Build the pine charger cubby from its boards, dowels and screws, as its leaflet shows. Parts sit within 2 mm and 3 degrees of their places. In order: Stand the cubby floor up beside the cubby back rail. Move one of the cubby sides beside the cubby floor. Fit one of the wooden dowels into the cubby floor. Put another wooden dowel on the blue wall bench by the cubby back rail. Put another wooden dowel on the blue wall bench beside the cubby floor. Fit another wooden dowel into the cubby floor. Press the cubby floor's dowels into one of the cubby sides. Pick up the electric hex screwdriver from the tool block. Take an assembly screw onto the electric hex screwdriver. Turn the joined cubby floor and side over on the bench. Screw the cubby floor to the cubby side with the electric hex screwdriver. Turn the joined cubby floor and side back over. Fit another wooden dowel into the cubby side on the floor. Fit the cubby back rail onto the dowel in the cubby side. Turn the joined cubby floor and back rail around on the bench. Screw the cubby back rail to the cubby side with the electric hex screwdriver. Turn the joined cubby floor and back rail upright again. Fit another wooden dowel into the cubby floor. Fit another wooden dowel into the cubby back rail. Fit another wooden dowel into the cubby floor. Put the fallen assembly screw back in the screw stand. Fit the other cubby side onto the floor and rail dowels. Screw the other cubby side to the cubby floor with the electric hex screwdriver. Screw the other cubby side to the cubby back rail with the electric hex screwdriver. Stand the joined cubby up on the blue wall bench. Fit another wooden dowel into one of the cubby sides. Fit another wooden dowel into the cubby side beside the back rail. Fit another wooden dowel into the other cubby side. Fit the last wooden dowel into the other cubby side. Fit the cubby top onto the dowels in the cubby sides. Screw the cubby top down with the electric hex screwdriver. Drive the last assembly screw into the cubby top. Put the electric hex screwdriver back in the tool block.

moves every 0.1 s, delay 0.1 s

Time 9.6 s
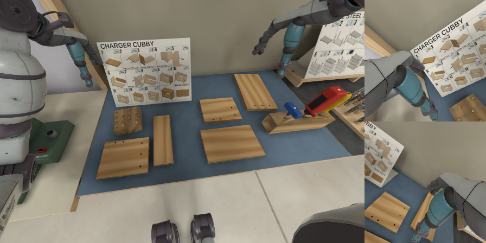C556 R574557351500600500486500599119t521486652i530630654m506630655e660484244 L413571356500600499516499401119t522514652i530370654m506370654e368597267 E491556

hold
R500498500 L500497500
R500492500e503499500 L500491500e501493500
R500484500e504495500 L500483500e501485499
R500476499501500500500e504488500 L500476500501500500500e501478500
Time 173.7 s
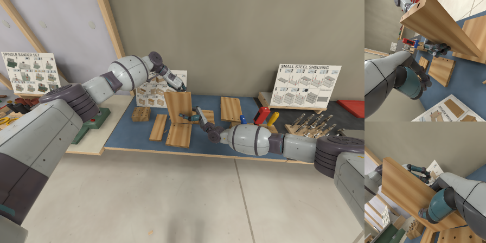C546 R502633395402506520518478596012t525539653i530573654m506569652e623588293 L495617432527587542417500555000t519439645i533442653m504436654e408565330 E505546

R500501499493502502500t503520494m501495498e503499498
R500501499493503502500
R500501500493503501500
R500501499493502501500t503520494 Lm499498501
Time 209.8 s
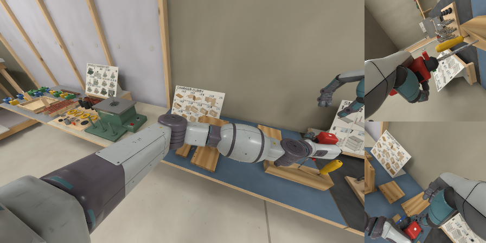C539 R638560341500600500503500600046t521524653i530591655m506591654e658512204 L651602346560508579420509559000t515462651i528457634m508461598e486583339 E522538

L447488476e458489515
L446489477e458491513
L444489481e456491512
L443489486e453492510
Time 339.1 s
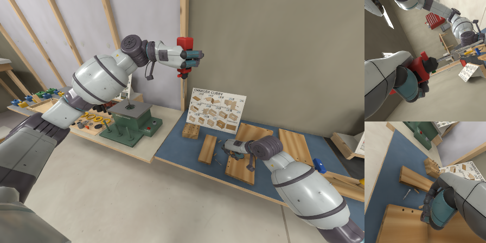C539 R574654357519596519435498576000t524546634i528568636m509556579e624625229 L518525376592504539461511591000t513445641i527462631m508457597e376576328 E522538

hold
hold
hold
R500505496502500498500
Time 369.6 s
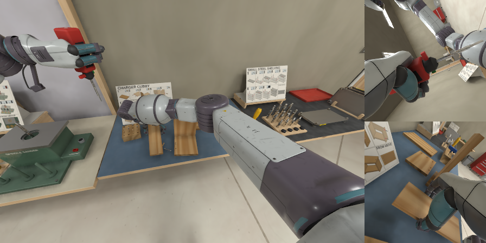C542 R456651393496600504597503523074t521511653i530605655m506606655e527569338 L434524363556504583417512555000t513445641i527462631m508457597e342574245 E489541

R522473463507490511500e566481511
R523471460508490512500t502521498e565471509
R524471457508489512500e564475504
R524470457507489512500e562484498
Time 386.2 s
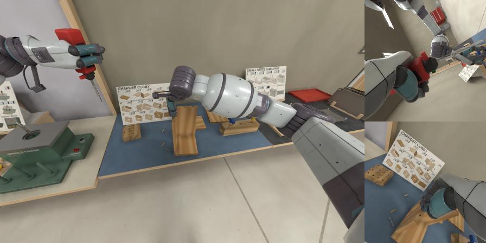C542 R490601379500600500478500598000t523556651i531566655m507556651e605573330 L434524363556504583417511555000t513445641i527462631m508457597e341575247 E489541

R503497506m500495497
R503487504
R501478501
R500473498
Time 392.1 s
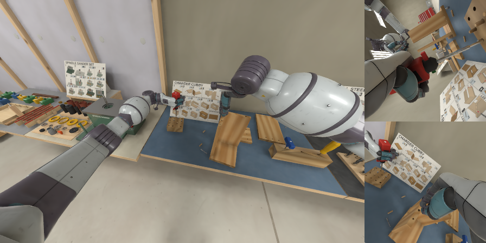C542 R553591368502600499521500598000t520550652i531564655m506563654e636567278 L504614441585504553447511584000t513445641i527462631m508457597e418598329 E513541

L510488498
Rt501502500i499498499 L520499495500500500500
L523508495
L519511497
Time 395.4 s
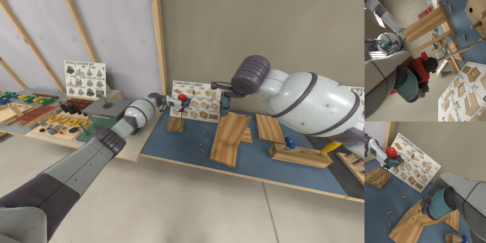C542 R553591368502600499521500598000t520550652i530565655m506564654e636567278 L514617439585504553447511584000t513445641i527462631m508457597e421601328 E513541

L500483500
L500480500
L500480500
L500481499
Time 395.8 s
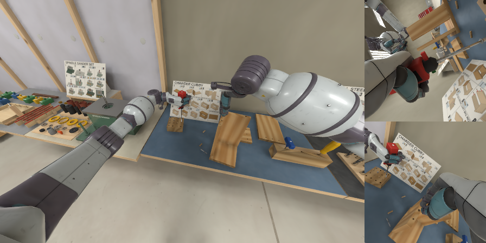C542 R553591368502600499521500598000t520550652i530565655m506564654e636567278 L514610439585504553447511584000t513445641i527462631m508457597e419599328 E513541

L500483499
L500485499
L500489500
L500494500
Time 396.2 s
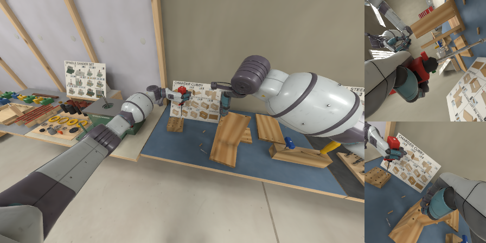C542 R553591368502600499521500598000t520550652i530565655m506564654e636567278 L514603438585504553447511584000t513445641i527462631m508457597e417598329 E513541

hold
hold
R500495500 L500485500
R500491500 L500473500
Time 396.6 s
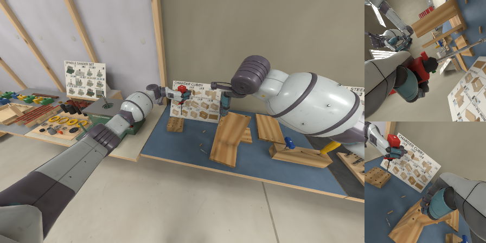C542 R553591368502600499521500598000t520550652i530565655m506564654e636567278 L514602439585504553447511584000t513445641i527462631m508457597e417597329 E513541

R500492499 L500475500
L499491499
hold
R500500501
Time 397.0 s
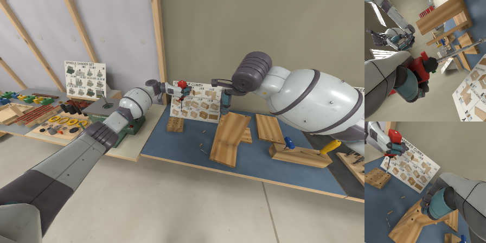C542 R553589368502600499521500598000t520550652i530565655m506564654e636566279 L514594439585504553447511584000t513445641i527462631m508457597e415595330 E513541

hold
hold
R500499499 L500499498
R499499499
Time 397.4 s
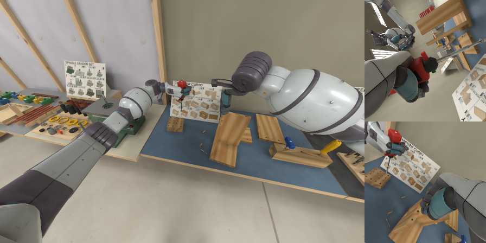C542 R552589368502600499521500598000t520550652i530565655m506564654e636566279 L513594439585504553447511584000t513445641i527462631m508457597e415595330 E513541

R499499500
L500499500
hold
hold
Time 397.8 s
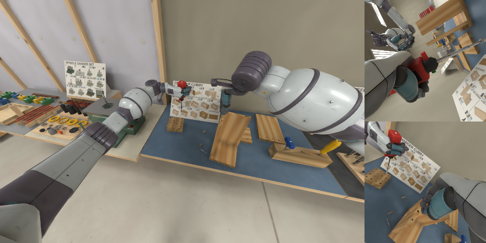C542 R552589368502600499521500598000t520550652i530565655m506564654e636566279 L514594438585504553447511584000t513445641i527462631m508457597e415595330 E513541

B500498500
B500494500
B501487500
B501480500
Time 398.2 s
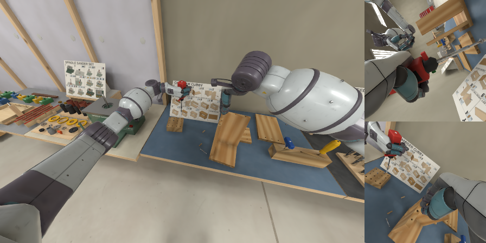C542 R552589368502600499521500598000t520550652i530565655m506564654e636566279 L514594438585503553447511584000t513445641i527462631m508457597e415595330 E513541

B502474500
B502470500
B502466500
B502464500
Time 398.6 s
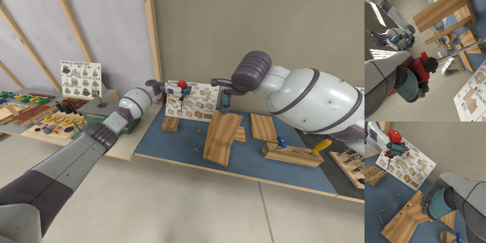C542 R552589368502600499521500598000t520550652i530565655m506564654e634566279 L514594438585504553447511584000t513445641i527462631m508457597e413595330 E513541

B502464500
B502465500
B501467499
B501471499
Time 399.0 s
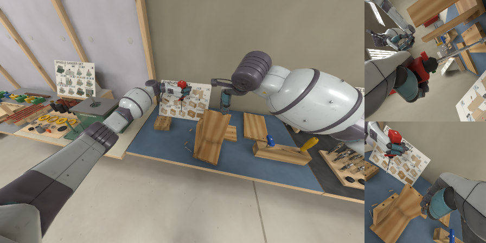C542 R552589368502600499521500598000t520550652i530565655m506564654e634566279 L514594438585504553447511584000t513445641i527462631m508457597e413595330 E513541

B501476500
B501482500
B501489500
hold
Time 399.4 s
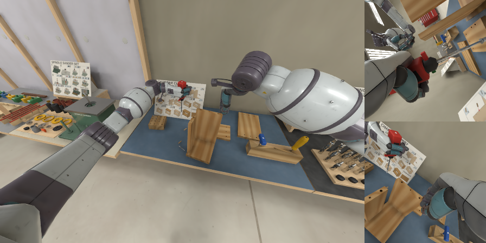C542 R552589368502600499521500598000t520550652i530565655m506564654e635566279 L513594438585504553447511584000t513445641i527462631m508457597e413595330 E513541

hold
hold
hold
hold
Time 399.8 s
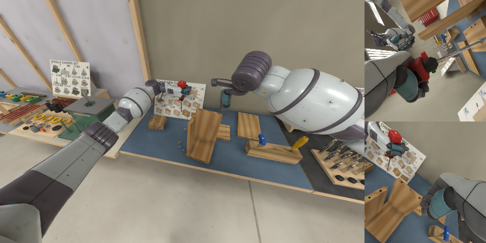C542 R552589368502600499521500598000t520550652i530565655m506564654e636566279 L514594438585503553447511584000t513445641i527462631m508457597e415595330 E513541

hold
hold
hold
hold
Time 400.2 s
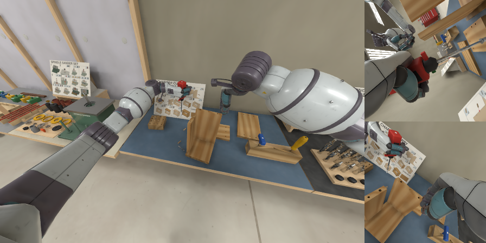C542 R552589368502600499521500598000t520550652i530565655m506564654e636566279 L514594438585504553447511584000t513445641i527462631m508457597e415595330 E513541

hold
R501500498500500501500
R503500492502501507500t501498500i500501500m500503500
R505500485504502514500t501488501i500512501m500514501
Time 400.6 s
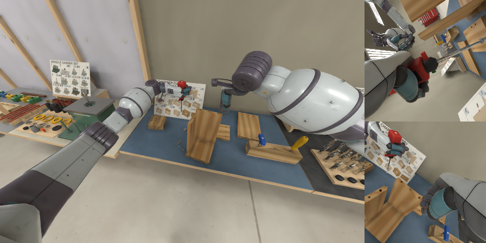C542 R552589368501600499521500598000t520550652i530565655m506564654e636566279 L514594438585504553447511584000t513445641i527462631m508457597e415595330 E513541

R506500480506502519500t501478502i500521501m500522501
R507500479506502520500t501477501i500524500m500518499
R506500479505503520500m500516499
R505501480505503520500m500509500
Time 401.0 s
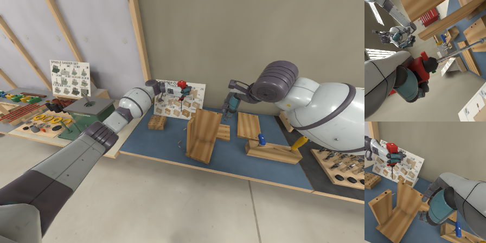C542 R553589361476597508524498597036t521529654i530586655m506584654e644572265 L513594438585504553447511584000t513445641i527462631m508457597e414595330 E513541

R505503482505502519500
R506504482506502519500
R507506484506502520500
R507509486505502520500
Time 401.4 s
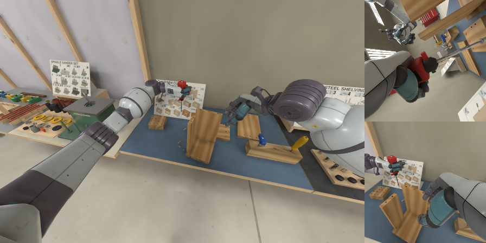C542 R554589354453586517528496596046t522525653i530591655m506591655e652578247 L513594438585504553447511584000t513445641i527462631m508457597e415595330 E513541

R508513490505502520500
R508518494506503520500
R509529503506503520500
R511538512506503519500
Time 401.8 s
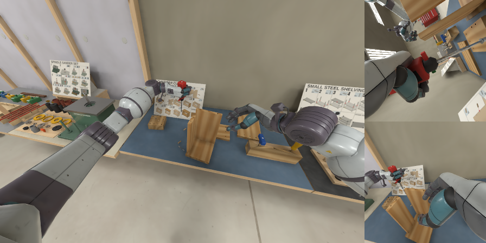C542 R556595351432569526532497595046t522525653i530591655m506591655e657583228 L514594438585504553447511584000t513445641i527462631m508457597e415595330 E513541

R513547519505503519500
R514551522506503520500e490529485
R514553524506503520500e487530492
R513553524506503519500
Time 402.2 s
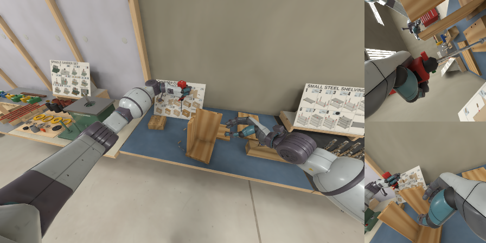C542 R561612358418546533536498593046t522525653i530591655m506591655e655592218 L514594438585504553447511584000t513445641i527462631m508457597e415595330 E513541

R512554525506503519500
R511555525506503519500
R512554526506503519500
R510551525505503518500
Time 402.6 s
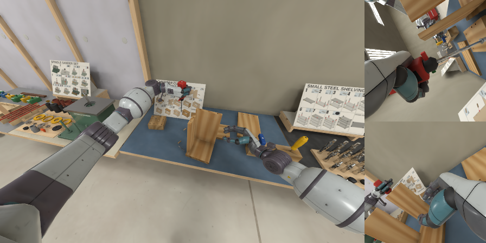C542 R565633368410520538539500592046t522525653i530591655m506591655e650600222 L514594438585504553447511584000t513445641i527462631m508457597e415595330 E513541

R500539521504502513500
R489524516502502508500
R488508510
R494502503500501501500
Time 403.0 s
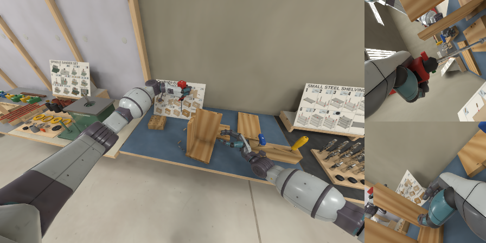C542 R565646376409503541541502591046t522525653i530591655m506591655e644604235 L514594438585504553447511584000t513445641i527462631m508457597e415595329 E513541

R500499500
hold
hold
hold
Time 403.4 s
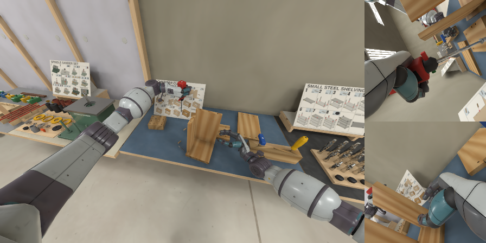C542 R564647377409502541541502591046t522525653i530591655m506591655e643606235 L514594438585504553447511584000t513445641i527462631m508457597e415595330 E513541

R493500505501499500500
R486500510502498499500
R480501513
R478501512501499499500
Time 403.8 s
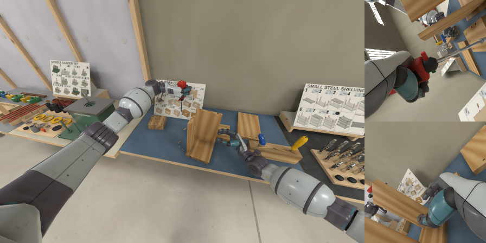C542 R561647379408502540540501592046t522525653i530591655m506591655e642607238 L514594438585504553447511584000t513445641i527462631m508457597e415595330 E513541

R477501511
R476499510
R476500509
R475500509
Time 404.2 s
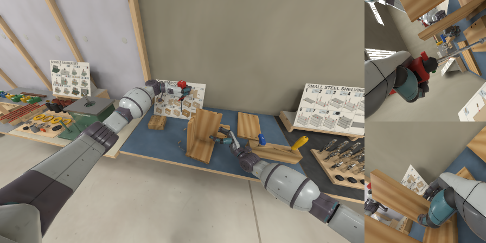C542 R551647384408502539539500592046t522525653i530591655m506591655e636611243 L514594438585504553447511584000t513445641i527462631m508457597e415595330 E513541

R476500511
R476500510
R485499506
R495500502500501500500
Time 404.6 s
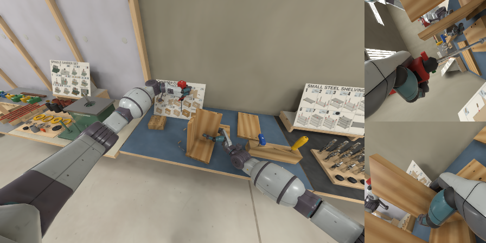C542 R541647388408502539539500592046t522525653i530591655m506591655e629617247 L514594438585504553447511584000t513445641i527462631m508457597e415595330 E513541

hold
R500500499
Rt500503500i500498500m500498500
Rt500506500i500495500m500495500
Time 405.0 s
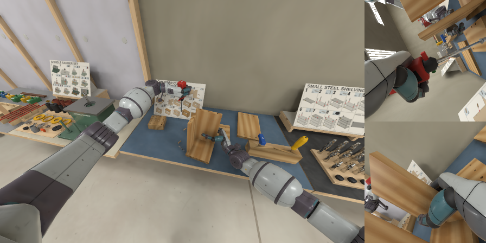C542 R541647388408502540540500592046t522525653i530591655m506591655e628619247 L514594438585504553447511584000t513445641i527462631m508457597e415595330 E513541

Ri500494500m500495500
Rt500504500i500494500m500495500
Rt500504500i500494500m500495500
Ri500494500m500495500
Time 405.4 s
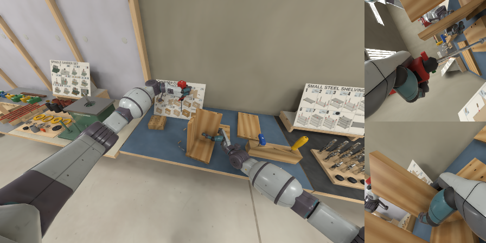C542 R541647388408502540540500592034t522530653i530584655m506586655e628619246 L514594438585504553447511584000t513445641i527462631m508457597e415595330 E513541

Rt500504500i500494500m500494500
Rt499504500i500494500m500494500
Rt499504500i500494500m500494500
Rt500504500i500494500m500494500
